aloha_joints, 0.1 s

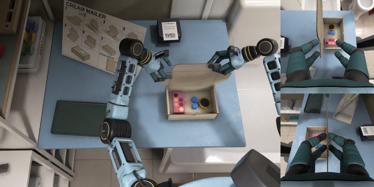R joints 64 17 -33 58 86 -90 25, 611 -62 1118, 1 76 -65, 100 1 3, 0, tips 18 -8 132, 19 9 132, -19 9 131, -19 -8 132. L joints 62 24 -27 69 79 -103 30, 582 140 1126, 0 -62 -79, -100 0 0, 41, tips 19 29 131, 19 -29 131, -19 -29 131, -19 29 131. Torso joints 784. Base. Camera 12 248 2159, 41 0 -91, -1 -100 0
[1.075, 0.418, -0.478, 1.198, 1.376, -1.802, 0.529, 0.37, 0.019, 0.029, 0.131, 0.019, -0.029, 0.131, -0.019, -0.029, 0.131, -0.019, 0.029, 0.131, 1.115, 0.295, -0.571, 1.005, 1.494, -1.573, 0.435, 0.00, 0.018, -0.008, 0.132, 0.019, 0.009, 0.132, -0.019, 0.009, 0.131, -0.019, -0.008, 0.132, 0.784, 0.000, 0.000, 0.000]

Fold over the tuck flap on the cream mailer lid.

[1.075, 0.418, -0.478, 1.198, 1.376, -1.802, 0.529, 0.37, 0.019, 0.029, 0.132, 0.019, -0.029, 0.131, -0.019, -0.029, 0.132, -0.019, 0.029, 0.132, 1.014, 0.359, -0.550, 1.207, 1.473, -1.499, 0.433, 0.00, 0.019, -0.003, 0.129, 0.019, -0.001, 0.127, -0.019, 0.003, 0.128, -0.019, 0.002, 0.127, 0.784, 0.000, 0.000, 0.000]
